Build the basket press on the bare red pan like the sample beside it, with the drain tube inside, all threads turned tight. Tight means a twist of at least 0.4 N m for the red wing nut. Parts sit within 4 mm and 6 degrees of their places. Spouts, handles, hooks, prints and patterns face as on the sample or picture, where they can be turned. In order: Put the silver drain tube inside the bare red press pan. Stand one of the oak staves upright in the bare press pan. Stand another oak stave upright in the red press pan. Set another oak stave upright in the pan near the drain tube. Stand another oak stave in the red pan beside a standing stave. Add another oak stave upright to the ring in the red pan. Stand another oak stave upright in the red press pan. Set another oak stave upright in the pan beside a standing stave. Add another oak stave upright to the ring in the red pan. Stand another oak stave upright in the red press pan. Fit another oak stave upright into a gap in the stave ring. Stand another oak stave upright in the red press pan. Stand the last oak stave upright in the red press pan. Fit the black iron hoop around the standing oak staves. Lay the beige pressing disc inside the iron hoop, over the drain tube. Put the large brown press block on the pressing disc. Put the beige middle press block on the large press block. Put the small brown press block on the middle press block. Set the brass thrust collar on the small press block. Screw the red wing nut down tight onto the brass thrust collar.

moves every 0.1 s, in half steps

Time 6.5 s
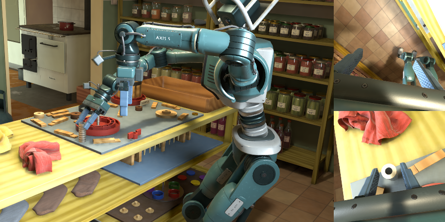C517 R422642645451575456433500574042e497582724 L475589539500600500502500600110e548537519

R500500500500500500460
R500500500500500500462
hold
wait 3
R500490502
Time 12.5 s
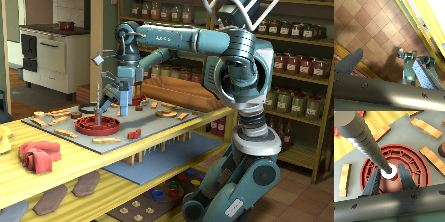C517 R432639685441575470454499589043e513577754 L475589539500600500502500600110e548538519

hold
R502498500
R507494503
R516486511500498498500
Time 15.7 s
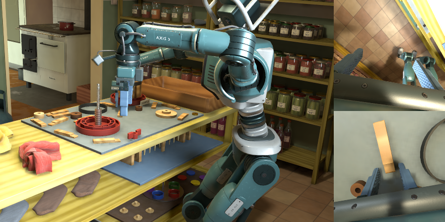C517 R454653753501596472400500500040e525578764 L475589539500600500502500600110e548537519

R502524498
R500514500
hold
R500502500
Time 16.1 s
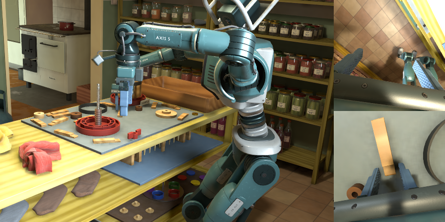C517 R454657753501596472400501500040e524579763 L475589539500600500502500600110e548537519

R500502500500500500460
R500500500
hold
hold
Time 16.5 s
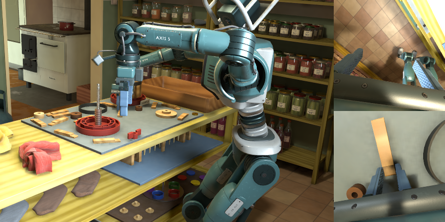C517 R454657753501596472400501499024e524579763 L475589539500600500502500600110e548537519

hold
hold
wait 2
R500490500500500500509
R494478497504498501500
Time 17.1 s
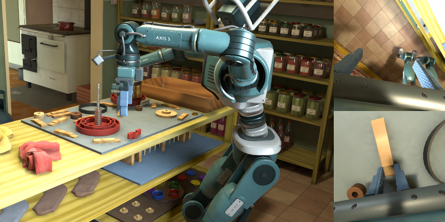C517 R454656753501596472400501500023e524579764 L475589539500600500502500600110e548537519

R478458490514498501500
R459442478526496501500
R437444459536494501509e444458452
R421456446544494503500
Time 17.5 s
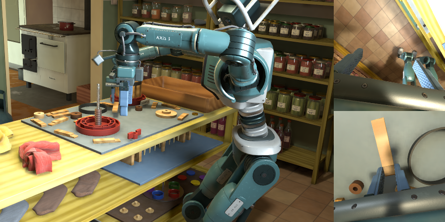C517 R445645748501600490400500497023e517572758 L476589539500600499502501600110e548537519

R422474438544494503500
R437492435538496503500
R462502444524498503500
R483500452510498500500
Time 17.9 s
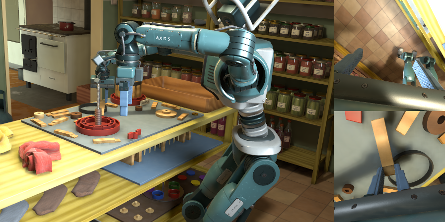C517 R432642736499599517400500494024e503569740 L475589539500600499502501600110e548537519

R496484458494498499500
R502464460484500499500
R504454450478500500509
R505452442476500497500
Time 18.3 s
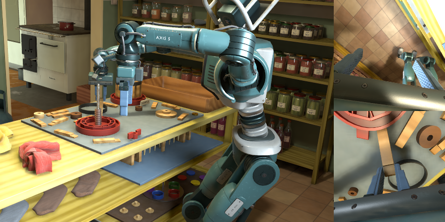C517 R431636725500599510400500493024e502567739 L475589539500600500502501600110e548537519

R506458440476500497500
R505468442478500498500
R505478454482500499500
R504482468488500500500
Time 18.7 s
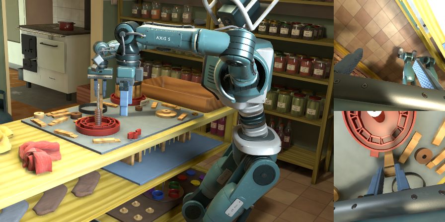C517 R432628713501600494400501493024e502565739 L475589539500600500502500600110e548537519

R505474483
R514460491498504500500
R534444480500510498500
R555434460502514498500e524452525
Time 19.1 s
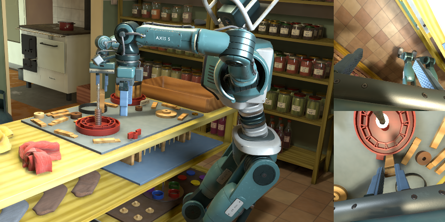C517 R436619709501600492400501497024e505561742 L475589539500600500502500600110e548537519

R561440426502520498500
R554454401502524498500
R525470383502526498500
R491486378502528498500
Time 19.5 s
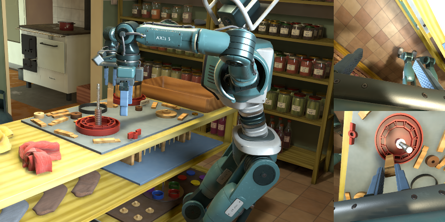C517 R446609689500600494401501514024e504552738 L476589539500600500502500600110e548537519

R454510391504528499500
R427532412504526501500
R425548445502522502500
R436556475502516502500
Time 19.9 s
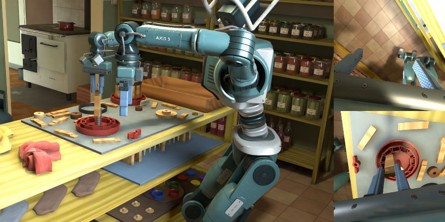C517 R433614669500600497406501533024e495557713 L475589539500600500502500600110e548537519

R458546496502508502500
R480528506500504502500
R492512509
hold
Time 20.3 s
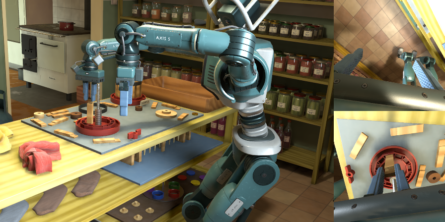C517 R428621669500600497407501538024e493562707 L475589539500600499502501600110e548537519

hold
R500500500
hold
hold
R500504500502500498490
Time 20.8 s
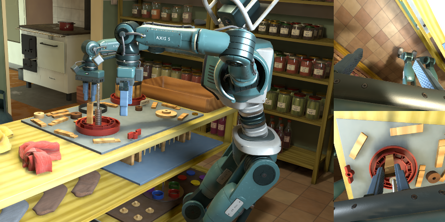C517 R427621669500600497407501538024e493562707 L475589539500600500502500600110e548537519

R500508498504500499500
R501514496506500499500
R500516498504500499500
R500520500502500498500
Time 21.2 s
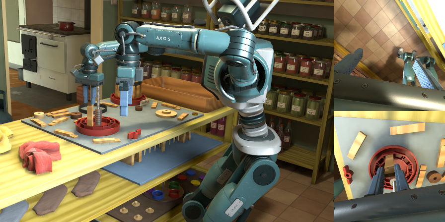C517 R428624668501600501407501538023e493564704 L475589539500600500502500600110e548537519

R500524500
R500524500
R500520500
R500512500
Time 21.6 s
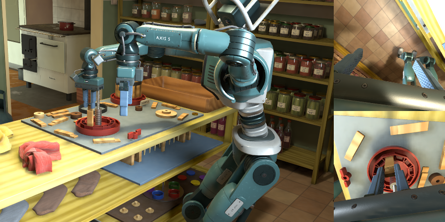C517 R428629668501600501407501538023e493566703 L476589539500600500502500600110e548537519

hold
hold
R500506500500500500510
R500506500500500500506
hold
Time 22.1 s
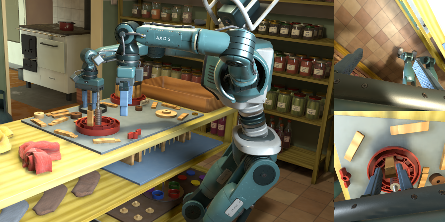C517 R428630668501600501407501538031e493567703 L475589539500600500502500600110e548538519

hold
R500498500
R498490498
R497482495500502500500
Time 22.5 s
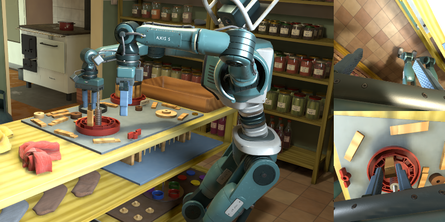C517 R427629668501600501407501538029e493567703 L475589539500600500502500600110e548537519

R494472491503514507500
R490470488505528515511
R485482483507550526500
R481502480507568536500e504472499
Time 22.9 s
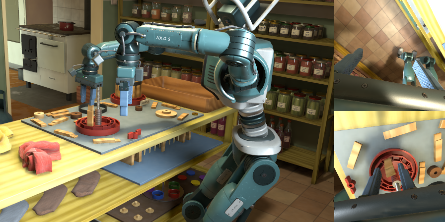C517 R426624666493600505415492552037e493562703 L475589539500600500502500600110e548537519

R482520478504576544500
R480532476499578547500
R481542474492576549500
R481550474488572553500
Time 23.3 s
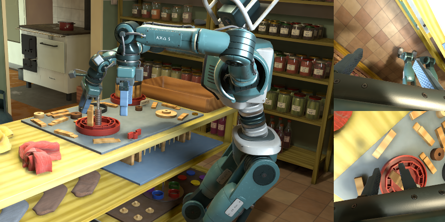C517 R420630660464591521472468590040e493560698 L475589539500600500502500600110e548537519

R482556478481568555500
R481558480476566559500e499554463
R481556484475560556500e502576470 Le498500500
R482554488474550552500e503588472
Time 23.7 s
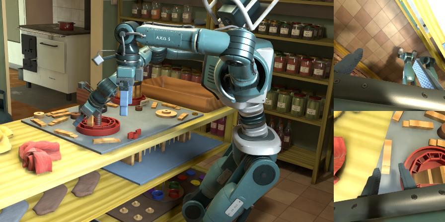C517 R416643656441574533530483594040e493571690 L475589539500600500502500600110e548537519

R485544495480534539500
R490532500490520522500
R493516503496508509500
R498508502
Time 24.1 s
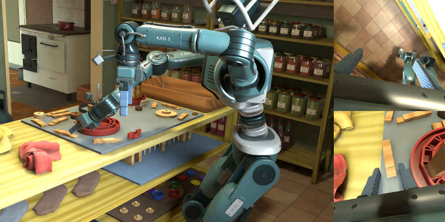C517 R414650656433564538548499587040e495582686 L475589539500600500502500600110e548538519

hold
R500500500500500500500
hold
hold
R500510500
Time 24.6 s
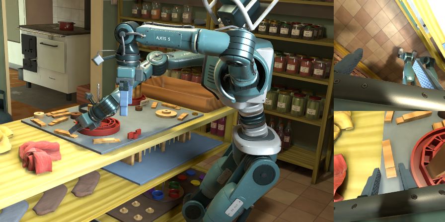C517 R413650656433564538548499587040e495582686 L475589539500600500502500600110e548538519

R500520500
R498524500
R498520500
R500512500e504518501
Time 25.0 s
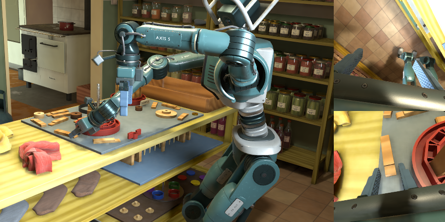C517 R413655656433564538548499587040e496586684 L475589539500600500502500600110e548538519

R500504500e503514507
hold
hold
hold
R500500500500500500460
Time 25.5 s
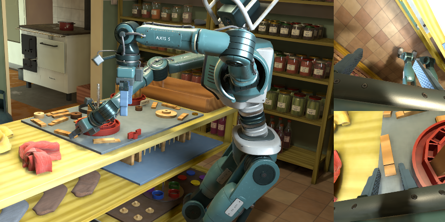C517 R413656656433564538548499587040e496588684 L475589539500600500502500600110e548537519

hold
hold
hold
hold
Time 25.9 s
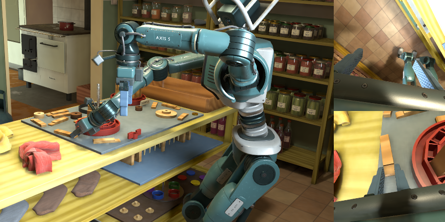C517 R413656656433564538549499587023e496588684 L475589539500600500502500600110e548537519

hold
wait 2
R500492498
R502480498505496495500
R509464498520486483500
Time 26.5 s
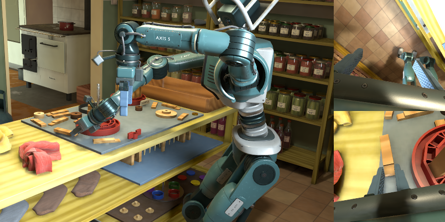C517 R414653656434565538546494589023e496586685 L475589539500600500502500600110e548537519

R517450495536476470500
R523442496551464457500
R531440498559454446500
R536438505561450440500
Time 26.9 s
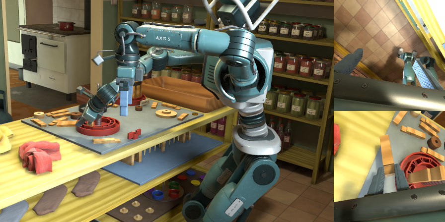C517 R420640655446570547508449586023e495577683 L475589539500600500502500600110e548537519

R539438508559448438500
R544440506554446433500
R546442507550448430500
R546444507546446430500
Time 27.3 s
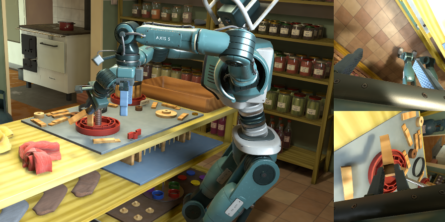C517 R430626656464574556446434552023e495567682 L475589539500600500502500600110e548537519

R544450506543444427500
R538462514537446424500
R528474524531448423500
R514494535526450428500
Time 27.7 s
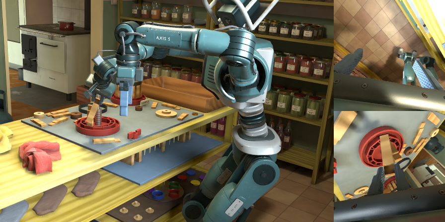C517 R437619660483575564404472507023e496563680 L475589539500600500502500600110e548537519

R502508543520456437500
R497518538513470456500
R493518525506484479500
R496512511503494493500
